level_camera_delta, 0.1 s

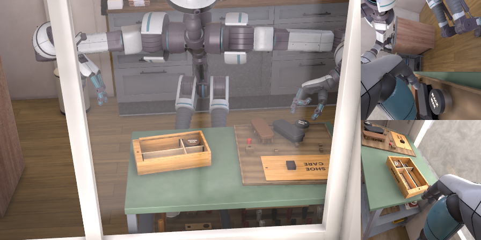R -367 796 1731, 1 100 0, 72 0 -69, 119, tips 21 -14 152, 30 130 154, 6 130 155. L 454 920 1758, -43 73 -53, 78 1 -63, 44, tips 21 -14 153, 21 -102 155, 8 -55 92. Camera 1002, -2 47 88, 100 4 0

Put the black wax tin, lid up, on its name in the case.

R500500500t500500500i500500500m500500500 L500504500500500500501t500500500i500500500m500500500
